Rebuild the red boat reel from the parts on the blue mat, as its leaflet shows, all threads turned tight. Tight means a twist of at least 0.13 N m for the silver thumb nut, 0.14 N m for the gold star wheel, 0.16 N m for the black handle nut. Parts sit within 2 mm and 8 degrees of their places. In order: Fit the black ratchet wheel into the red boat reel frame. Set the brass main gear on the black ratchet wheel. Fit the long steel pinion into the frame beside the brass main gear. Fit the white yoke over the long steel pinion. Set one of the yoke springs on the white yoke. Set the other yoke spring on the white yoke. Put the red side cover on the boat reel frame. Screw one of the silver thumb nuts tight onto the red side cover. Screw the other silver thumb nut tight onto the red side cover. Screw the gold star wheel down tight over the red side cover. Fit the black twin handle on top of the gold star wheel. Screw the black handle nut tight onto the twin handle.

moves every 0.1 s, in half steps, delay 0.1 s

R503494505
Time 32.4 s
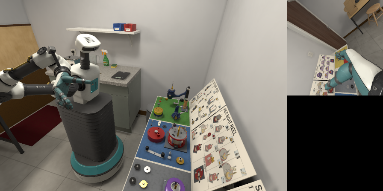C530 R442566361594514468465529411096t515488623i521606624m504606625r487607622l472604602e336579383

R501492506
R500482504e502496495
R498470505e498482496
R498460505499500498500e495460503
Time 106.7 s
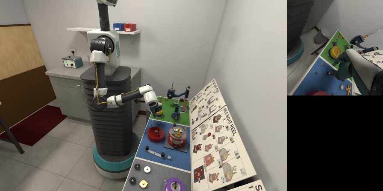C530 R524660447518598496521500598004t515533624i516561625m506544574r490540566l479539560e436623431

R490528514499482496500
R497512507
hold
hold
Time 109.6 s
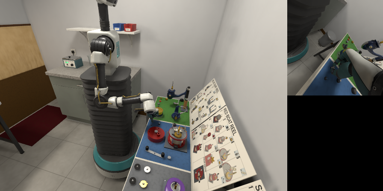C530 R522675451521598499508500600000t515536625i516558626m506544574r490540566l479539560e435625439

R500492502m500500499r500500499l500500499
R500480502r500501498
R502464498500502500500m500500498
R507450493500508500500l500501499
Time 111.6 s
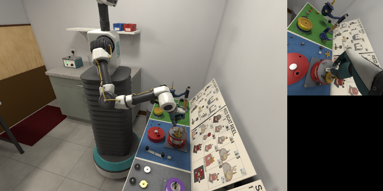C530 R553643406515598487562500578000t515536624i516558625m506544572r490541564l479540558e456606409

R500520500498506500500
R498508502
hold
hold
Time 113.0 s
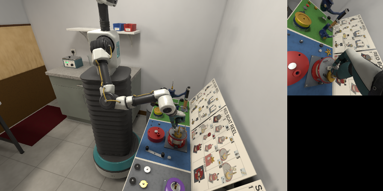C530 R554646405515598486565501576000t515536624i516558625m506544572r490541564l479540558e456608411

R500514502
R498516502
R498514502
hold
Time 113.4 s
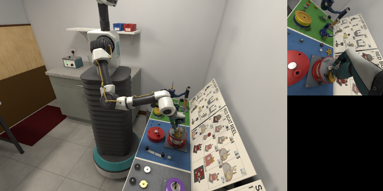C530 R554649405515598486565501576000t515536624i516558625m506544572r490541564l479540558e457609412

hold
hold
Rt501501500i500499500
hold
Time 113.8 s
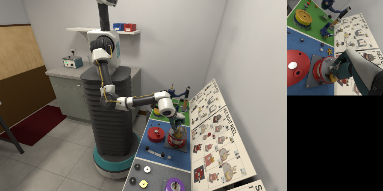C530 R554650405515598486565501576000t515536624i516558625m506544572r490541564l479540558e457609413

Rt500499500i500501500
Rt500497500i500503500
Rt499494500i499505500
Rt500488500i499511500m500500501r500500501l500500501
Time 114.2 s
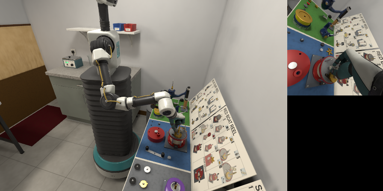C530 R554650405515598486565501576001t515535624i516559625m506544572r490541564l479540558e457609412

Rt500490500m500500502
hold
Ri500503500r500499501l500499501
hold
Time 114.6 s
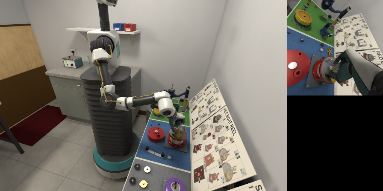C530 R554650405515598486565501576017t515524624i515569625m507544574r490541565l478540559e457609412

R498494502
R498480502500500498500
R494464503497500496500
R481454507493500491500l501500500
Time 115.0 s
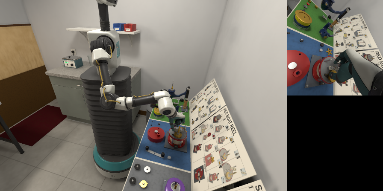C530 R554648405516598486565500576018t515523624i515570625m507544574r490540566l478539560e456609412

R462454514487502484500
R436470520483502480500
R417486527480500477500
R408510533480500475500
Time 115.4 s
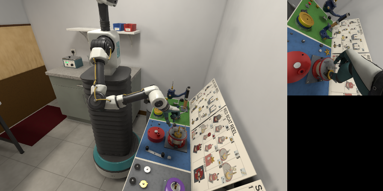C530 R545641407526593476566501575019t515523624i515570625m507544574r490540566l479539560e443605405

R410532535479500473500
R422554533480500475500
R443566525480500477500
R464566516481502481500
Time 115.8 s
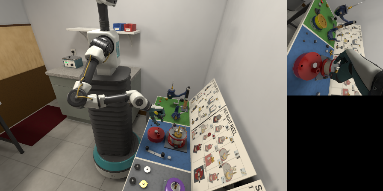C530 R529648413543583463566499575019t515523624i515570625m507544574r490540566l479539560e417600402

R483558507483502484500
R494538503490500489500
R500518502
hold
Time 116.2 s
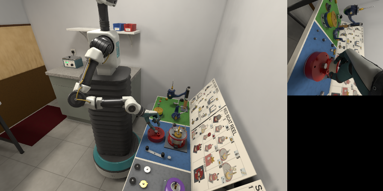C530 R525658414550574456566500575019t515523624i515570625m507544574r490540566l479539560e408610417

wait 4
R502498502
hold
R502500502
hold
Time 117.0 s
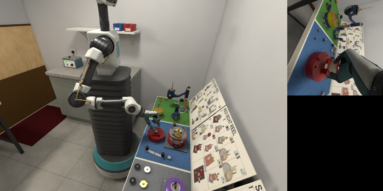C530 R525658414550574456566500575019t515523624i515570625m507544574r490540566l479539560e408610418

hold
R502500502
R502510502
R502522502
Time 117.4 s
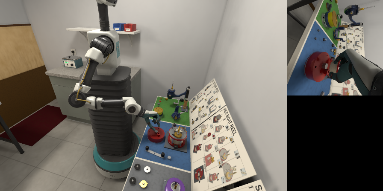C530 R525659414550574456566500575019t515523624i515570625m507544574r490540566l479539560e408611418

R500528502
R501530504
R501526504
R502520502
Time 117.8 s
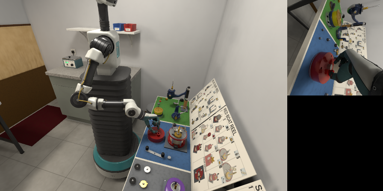C530 R525665414550574456566499575019t515523624i515570625m507544574r490540566l479539560e409614423

R502510502
hold
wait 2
Rt500505500i500495500
hold
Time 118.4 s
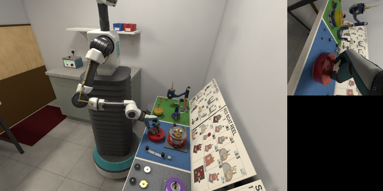C530 R525667414550574456566500575019t515523624i515570625m507544574r490540566l479539560e409615424

Rt500505500i500495500
Rt500504500i500495500
Rt500504500i500495500
Rt500499500i500494500
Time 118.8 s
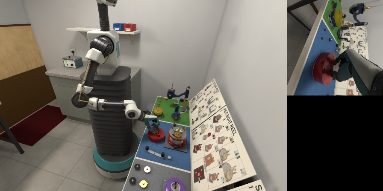C530 R525667414550574456566500575011t515528624i515565626m507544574r490540566l479539560e409615424

Rt500501499i500498499
Rt501512497i502488496m500500499r500500499l500500499
Rt503523493i504480492m500500497r500500497l500500497
Rt503529489i505474489l501500497
R500490502m500500497r500500497
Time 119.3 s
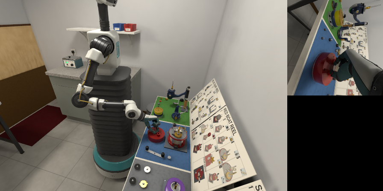C530 R525667414550574456566500575008t515530624i516561625m507544573r490540565l479539559e409615424

R500478502t503528489i505474488m500500497r500500497l501501497
R502458502500504500500i505473488m500500497
R505440503500512500500m500500497r500500497
R509422503498520500500m500500497r500500497l500500498
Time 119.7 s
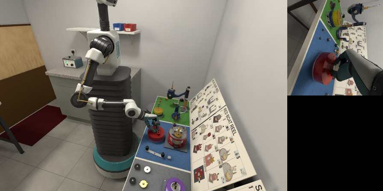C530 R525663414550574455567500574006t515531624i515561625m507544569r490540561l479540555e409613422

R513406504498528500500
R520396501500532500500m500500497r500501498l500500498
R530390499500536500500
R541390493498536500500m500500497r499501498l500501499
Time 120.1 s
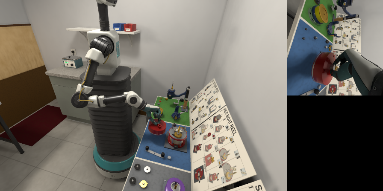C530 R527646414541574447579500561006t515531624i516561625m507544566r491540558l479540553e411614422

R553394492498536500500
R569404487498536500500
R582422483500534500500m500501499r500502499l500501499
R592444481500532500500
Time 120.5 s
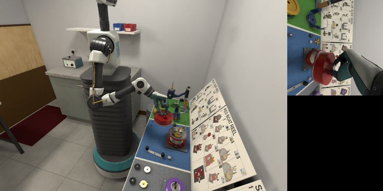C530 R537625411526574438592500539006t515531624i516561625m507544563r490541557l479541552e433623432

R594470479498532500500
R582500483498528500500
R565524486498524500500
R537540492498516500500
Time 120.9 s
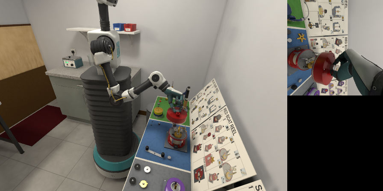C530 R554618406512574434598500518007t515531624i516561625m507545562r490542556l478541551e461623445

R516548497498508500500
R502548500
R498540500500500498500
R498524502500500498500
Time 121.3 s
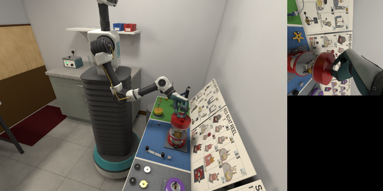C530 R560628405506574433600501510007t515531624i516561625m507545562r490542556l478541551e464623449

R498510502
hold
hold
hold
